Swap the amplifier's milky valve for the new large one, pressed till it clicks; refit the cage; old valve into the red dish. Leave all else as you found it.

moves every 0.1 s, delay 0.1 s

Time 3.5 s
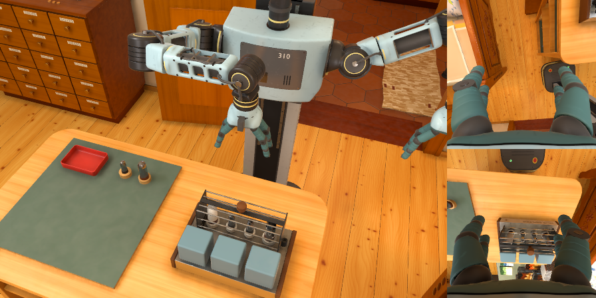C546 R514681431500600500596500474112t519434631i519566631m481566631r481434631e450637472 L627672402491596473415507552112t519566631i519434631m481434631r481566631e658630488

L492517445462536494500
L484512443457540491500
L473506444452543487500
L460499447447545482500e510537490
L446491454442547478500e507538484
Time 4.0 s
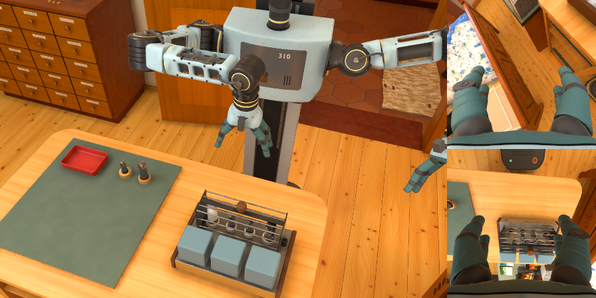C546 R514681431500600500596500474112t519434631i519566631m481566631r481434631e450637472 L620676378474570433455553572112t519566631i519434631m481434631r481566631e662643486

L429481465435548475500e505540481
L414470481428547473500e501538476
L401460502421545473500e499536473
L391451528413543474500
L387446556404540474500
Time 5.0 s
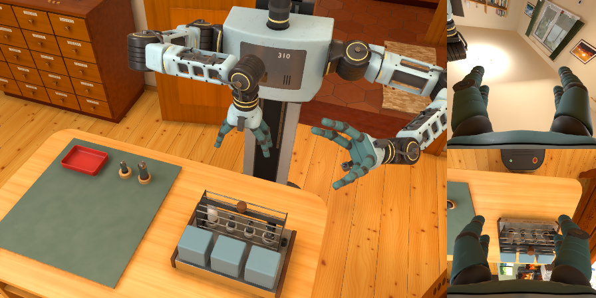C546 R514681431500600500596500474112t519434631i519566631m481566631r481434631e450637472 L557651393409468473526508404112t519566631i519434631m481434631r481566631e658664465

L522528457437483452500
L529527448443481452500
L527526452446484452500
L516524463448491452500
L502524477450500452500
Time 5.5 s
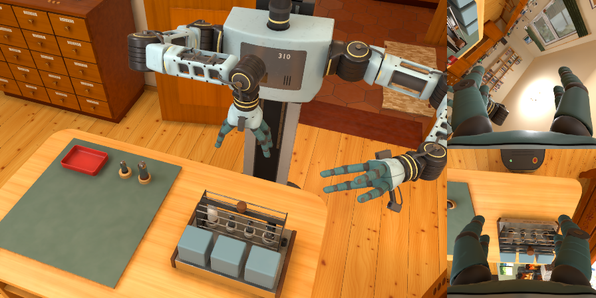C546 R514681431500600500596500474112t519434631i519566631m481566631r481434631e450637472 L565663376406506466517421442112t519566631i519434631m481434631r481566631e656664461

L488525490452508451500
L479527499454514450500
L476527505457518450500
L478525505459519451500
L482521503462518452500
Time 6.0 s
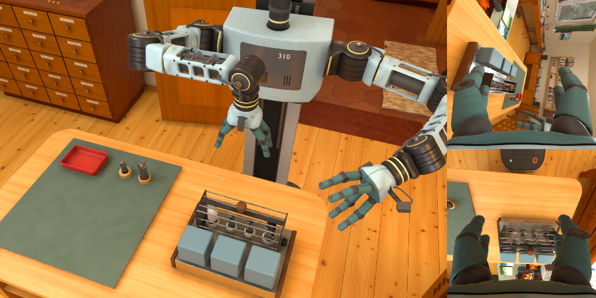C546 R514681431500600500596500474112t519434631i519566631m481566631r481434631e450637472 L558674374417544466452412504112t519566631i519434631m481434631r481566631e650661453

L488515498464516455500
L493508494467514459500
L497501492469511463500
L499496490472509467500
L500492490475507471500
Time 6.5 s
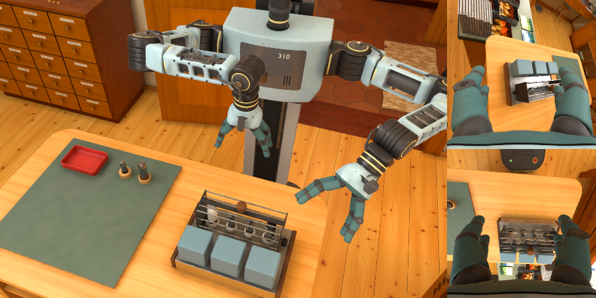C546 R514681431500600500596500474112t519434631i519566631m481566631r481434631e450637472 L556679372441566454420462548112t519566631i519434631m481434631r481566631e645658447

L500490490479505476500
L501490492483503481500
L500491494487502485500
L500493496491501490500
hold
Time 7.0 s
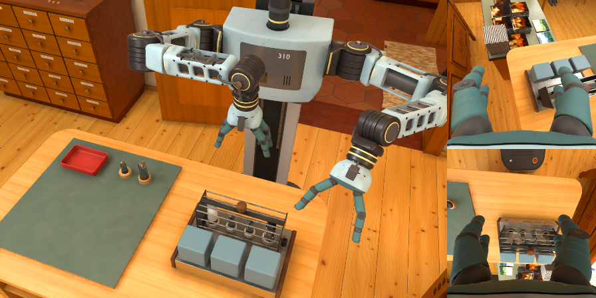C546 R514681431500600500596500474112t519434631i519566631m481566631r481434631e450637472 L557676367456567440418497557112t519566631i519434631m481434631r481566631e641655444

L499497500497500497500
hold
hold
L500499502500500500500
hold
R499500499t500507500i500493500m500493500r500507500 L500501502t500493500i500507500m500507500r500493500
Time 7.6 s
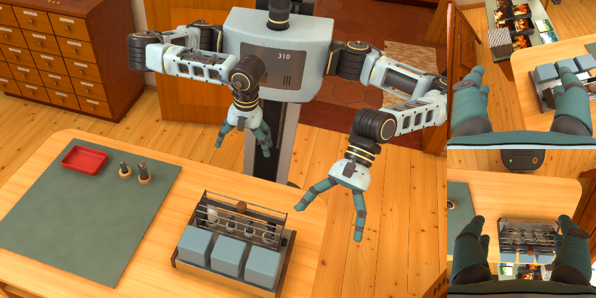C546 R514681431500600500596500474112t519434631i519566631m481566631r481434631e450637472 L557675367458567439418500557112t519566631i519434631m481434631r481566631e641655444

R498501489498501501500t500512500i500488500m500488500r500512500 L499511502t500488500i500512500m500512500r500488500
R497502476496501501500t500511500 L499524502t500488500i500512500m500512500r500488500
R496503460494502502500t500511499i500489499m500489499r500511499 L499538502t500489500i500511500m500511500r500489500
R495504446492503502500t500511500i500489500m500489500r500511500 L499546502t500489500i500511500m500511500r500489500
R495505437490504503500t500511500i500489500m500489500r500511500e527504487 L499544502t500489500i500511500m500511500r500489500
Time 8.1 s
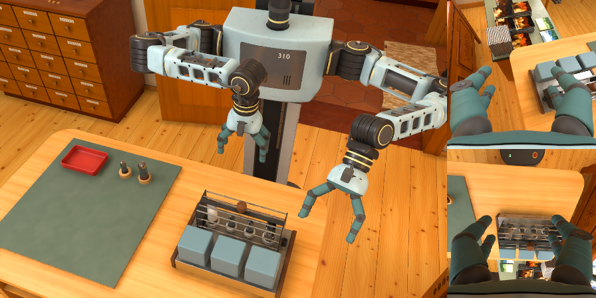C546 R513682422499600497596500472087t519449631i519552631m481552631r481448631e455638469 L557683367458567439418500557088t519551631i519447631m481448631r481552631e642658445

R494507433489504503500t500512500i500488500m500488500r500512500e532504486 L500536502t500489500i500511500m500511500r500489500
R494509434488504503500t500512500i500489500m500489500r500511500e534506486 L500522502t500489500i500511500m500511500r500489500
R494513441489504503500t500512500i500489500m500489500r500511500e532510487 L500511503t500489500i500511500m500511500r500489500
R495518457491503502500t500505500i500489500m500489500r500511500e523512490 Lt500494500i500511500m500511500r500489500
R496521474t500505500i500495500m500495500r500505500 Lt500495500i500505500m500505500r500495500
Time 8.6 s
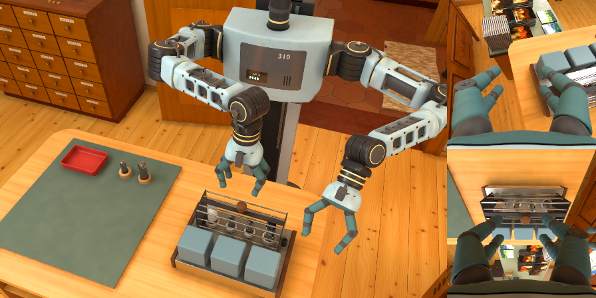C546 R511686396494599484594500467054t519467631i519537631m481537631r481463631e467641464 L557694367458567439418500557055t519534631i519463631m481463632r481537632e643661445

R497516488i500495500m500495500r500505500 Lt500497500i500505500m500505500r500495500
R498509496t500509499i500489498m500489498r500511498 Lt500495499i500506499m500506499r500494499
Rt500502499i500497499m500497499r500503499 Lt500487497i500518496m500518496r500482496
Rt500499500 Lt500494499i500508499m500508499r500492499
Ri500503501m500503501r500497501 L499499501t500503500i500497500m500497500r500503500
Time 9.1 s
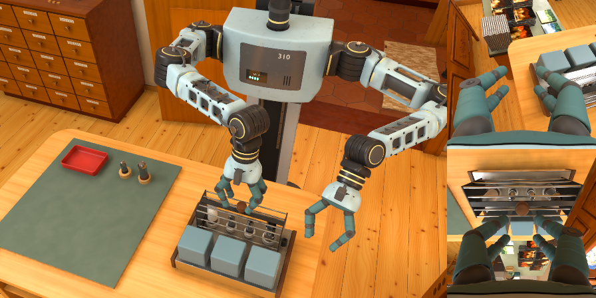C546 R510691391493598481594500466038t519473631i519527630m481527630r481473630e468643463 L557695368458567439418500557032t519524630i519476630m481476630r481524630e643661445

hold
Li500493501m500493501r500507501
Lt500502501
R498499503 L498498502
hold
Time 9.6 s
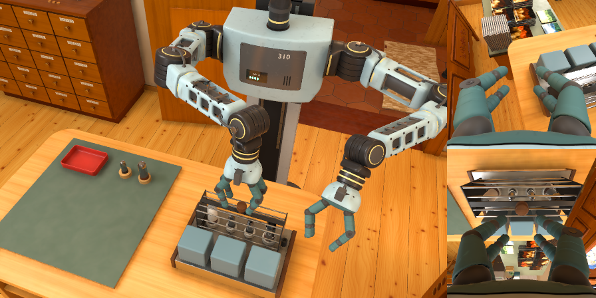C546 R510691391493598481594500466044t519470631i519530631m481530631r481470631e468643463 L557695368458567439418500557043t519530631i519471631m481471631r481529631e643661445

hold
R499499502 L499499502
hold
hold
R500505501t500505500i500494500m500494500r500506500
R501511500
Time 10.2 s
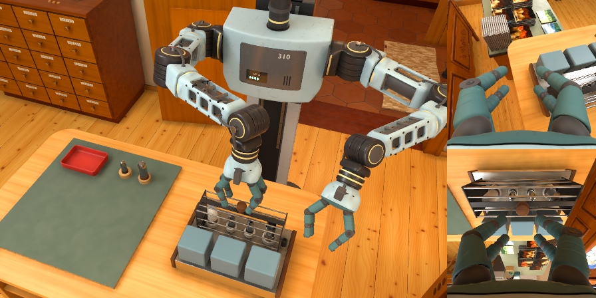C546 R510691391493598481594500466042t519471631i519529631m481529631r481471631e467643463 L556694368458567439418500557044t519530631i519470631m481470631r481530631e643661445

R501518500t500505500
R500521500t500505500i500494500m500494500r500506500
R500519501t500505500i500494500m500494500r500506500
R499516502t500505500i500494500m500494500r500506500
Rt500505500i500494500m500494500r500506500
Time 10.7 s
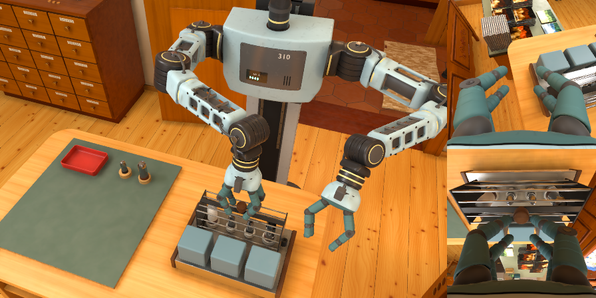C546 R511698391493598481594500466025t519479631i519520631m481520631r481480631e467647462 L556695368458567439418500557044t519530631i519470631m481470631r481530631e643661445

Rt500505500i500494500m500494500r500506500
Rt500501500i500499500m500494500r500506500
Rm500494500r500506500
Rm500494500r500506500
Ri500499499m500494500r500506500
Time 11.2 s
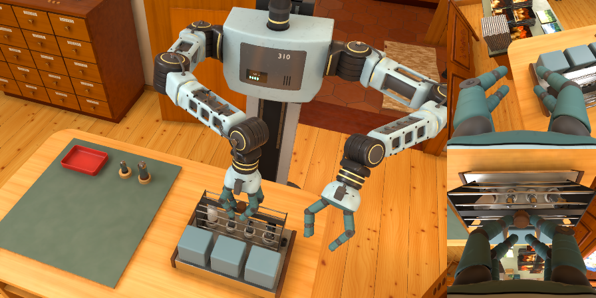C546 R511700391493598481594500466023t519480631i519520632m481512631r481488631e467647462 L556694368458567439418500557044t519530631i519470631m481470631r481530631e643661445

Rm500494500r500506500
Rm500494500r500506500
Rt500509497i500486495m500489494r500511494
Rt500524489i500464481m500470478r500530478
Rt500535478i500451461m500457457r500543457
Rt500537475i500449455m500456453r500544453
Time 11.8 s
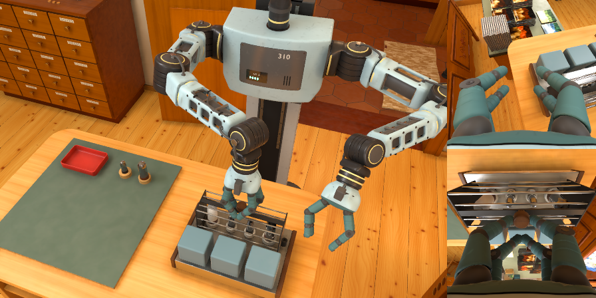C546 R511700391493598481594500466018t519483630i519517631m481504630r481496630e467647462 L556695368458567439418500557044t519530631i519470631m481470631r481530631e643661445

Rt500536476
hold
hold
Rt500532481i500453463m500460462r500540462
Rt500527486i500458472m500465471r500535471
Rt500521490i500465480m500471479r500529479
Rt500517493i500471485m500477485r500523485
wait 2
R500491502
R500483502
R499468502
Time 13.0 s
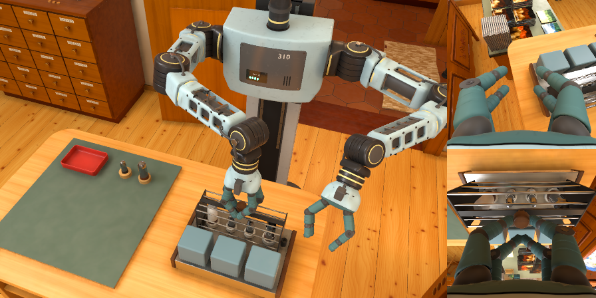C546 R511698391493598481594500466019t519482630i519518631m481505630r481495630e467647462 L556695368458567439418500557044t519530631i519470631m481470631r481530631e643661445

R499457502e509481503
R499446502t500522490i500465480m500471479r500529479
R498442502t500526487i500461475m500467474r500533474
R494441504t500529485i500457470m500463469r500537469
R486445507t500532482i500453464m500460463r500540463 L498499503
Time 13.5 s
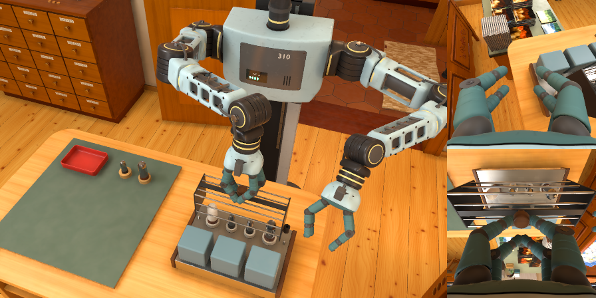C546 R510678391493598481594500466018t519483630i519517631m481505630r481495630e471638464 L556694368458567439418500557044t519530631i519470631m481470631r481530631e643661445

R469459513t500535478i500451458m500458457r500542457 L490500509
R452476519t499536477i500450455m500457454r500543454e460489516 L479501516500499500500
R438489523e445495521 L465502526500497500500e485497488
R432496526e442499525 L454504535500496500500
R431499527e445503527 L447505541500495500500
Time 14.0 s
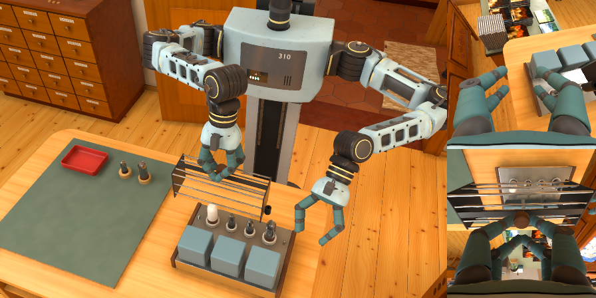C546 R492668397493598480594499466018t518483630i519517631m481504630r481496630e456634471 L548696374459567438416500555044t519530631i519470631m481470631r481530631e639660442

R432501527e449506530 L444505544500495500500
R433503526e453508531 L442505545500495500500
R433507526e456511532 L441505546499495500500
R434513525e459514533 L441506546499494500500
R435520525e462517534 L441507547500494500500
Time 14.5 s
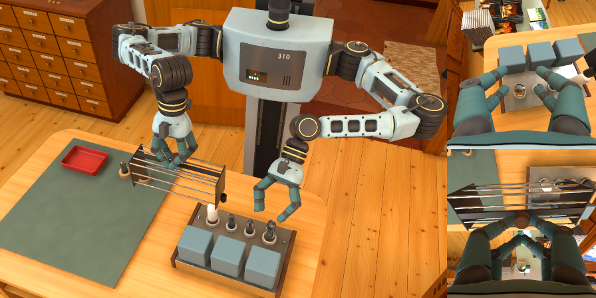C546 R466670407494598480594499466018t518483630i519517631m481504630r481496630e436637484 L525698392464567435413500549044t519530631i519470631m481470631r481530631e621660432

R438527524e466519534 L442510546500495501500
R441532523e469521535 L443513545500495501500
R444535522e473521534 L447519542500495500500
R445536522 L453523538500496500500
R445538522 L467527528500497500500
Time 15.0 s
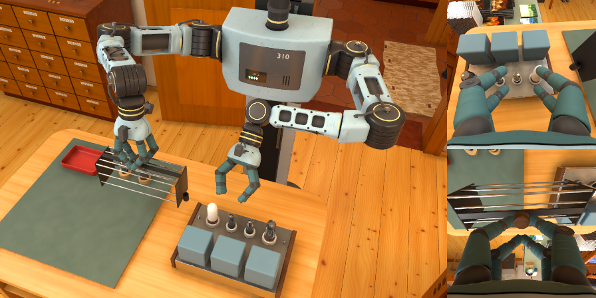C546 R441683416494598480594499466018t518483630i519517631m481504630r481496630e423645499 L502704409469567433409500542044t519530631i519470631m481470631r481530631e594663428

R446537521 L481527518
R447538521 L492519509
R449538520
R457538518 L501504502
R466537514
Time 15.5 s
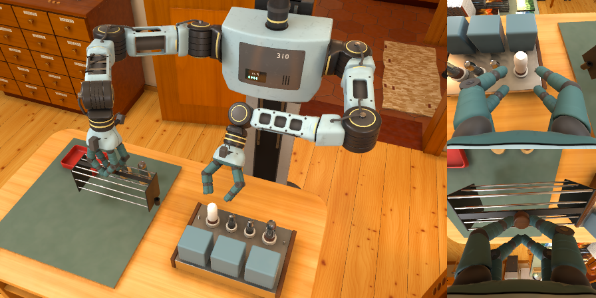C546 R420699424494598480594499466018t518483630i519517631m481504630r481496630e417654511 L497711413470567432409500540044t519530631i519470631m481470631r481530631e587667429

R479533510
R489527506
R496517503
Rt501535477i499450454
hold
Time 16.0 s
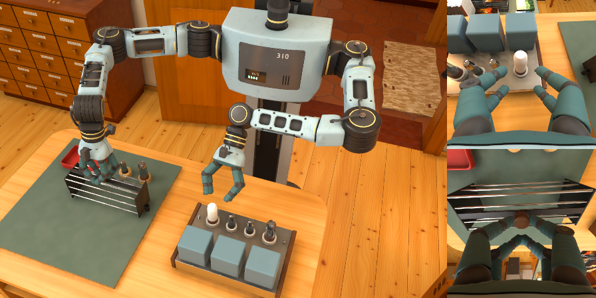C546 R414710426494598480594499466018t518483630i519517631m481504630r481496630e416657514 L497712413470567432409500541044t519530631i519470631m481470631r481530631e587667429

hold
L501499501
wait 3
L503499500
L504499500
hold
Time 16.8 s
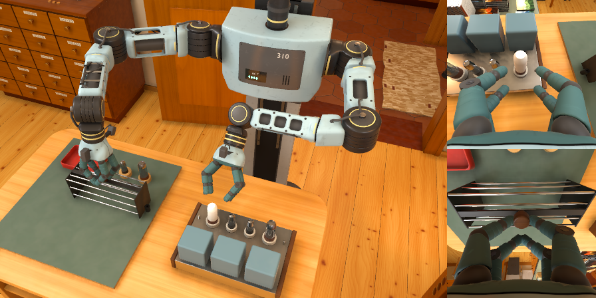C546 R414710426494598480594499466018t518483630i519517631m481504630r481496630e416657514 L497712413470567432409500541044t519530631i519470631m481470631r481530631e587667429

hold
hold
Rt500532481i499452461m500459460r500541460 L499505496t500497500i500502500m500502500r500498500
R501499501t500516493i499474487m500477485r500523485 L497510491t500495500i500505500m500505500r500495500
Rt500499500i500501500m500501500r500499500 L495516485t500494500
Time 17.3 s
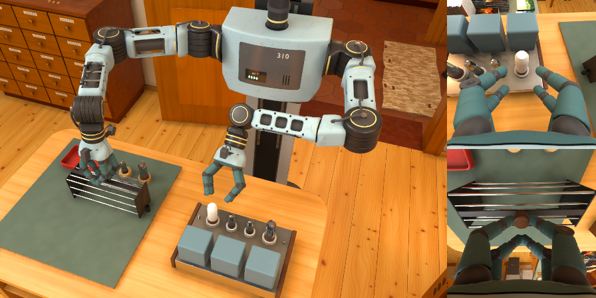C546 R414710426494598480594499466018t518483630i519517631m481505630r481495630e416657514 L497713412470567432409500541040t519528631i519472631m481472631r481528631e587667429

Rt500497500i500503500m500503500r500497500 L494518483t500494500i500505500m500505500r500495500
Rt500496500i500504500m500504500r500496500 L494516484t500494500i500505500m500505500r500495500
Rt500487500i500512499m500520500r500480500 L495513487t500494500i500505500m500505500r500495500
Rt500483501i500515500m500522501r500478501 L498508492t500494500i500505500m500505500r500495500
Rt500490501i500509500m500520501r500480501 Lt500494500i500505500m500505500r500495500
